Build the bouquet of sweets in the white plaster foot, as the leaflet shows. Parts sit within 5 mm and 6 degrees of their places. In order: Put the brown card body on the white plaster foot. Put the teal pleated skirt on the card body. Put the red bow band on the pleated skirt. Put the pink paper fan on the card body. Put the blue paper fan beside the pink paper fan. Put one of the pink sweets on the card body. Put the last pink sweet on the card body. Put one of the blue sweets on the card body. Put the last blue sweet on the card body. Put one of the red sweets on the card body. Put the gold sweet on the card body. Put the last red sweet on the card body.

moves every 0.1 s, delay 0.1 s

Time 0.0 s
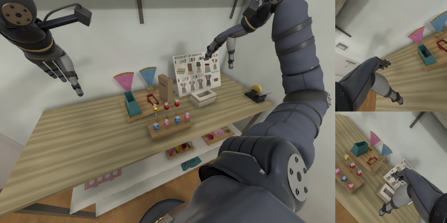C544 R556548373500600500439500579096t515488623i521606624m504606625r487607622l472604602e609558318 L428550334500600500561500421096t515512623i521394624m504394625r487393622l472396602e395526254 E461545

hold
R500500499
R500500498
R502500493
R504499486500500501500
R507497478
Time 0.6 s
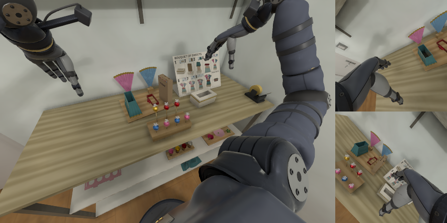C544 R556548372500600500439500579096t515488623i521606624m504606625r487607622l472604602e609559317 L428550334500600500561500421096t515512623i521394624m504394625r487393622l472396602e395526254 E461545

R511495471
R513493467
R515491467
R513491471e504501493
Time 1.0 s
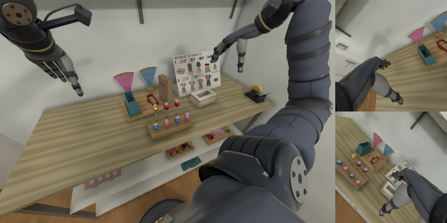C544 R560546361499600501439499579096t515488623i521606624m504606625r487607622l472604602e611563314 L428550334500600500561500421096t515512623i521394624m504394625r487393622l472396602e395526254 E461545

R510493478499500499500e506497491
R507495486e505496493
R504497492e504497494
hold
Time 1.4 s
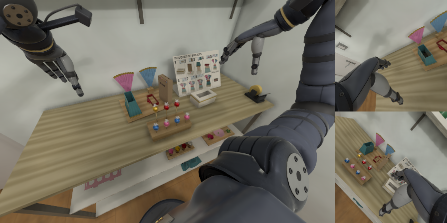C544 R565543351500600500439500579096t515488623i521606624m504606625r487607622l472604602e613563311 L428550334500600500561500421096t515512623i521394624m504394625r487393622l472396602e395526254 E461545

hold
hold
hold
B500500498
B500500494
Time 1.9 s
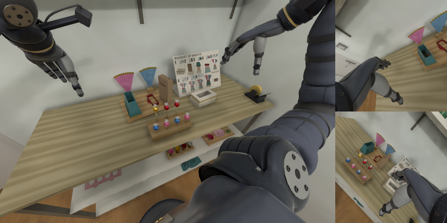C544 R565543350500600500439500579096t515488623i521606624m504606625r487607622l472604602e613563310 L428550334500600500561500421096t515512623i521394624m504394625r487393622l472396602e395526254 E461545

B500500488
B500500482
B500500476
R501500499 B500500470
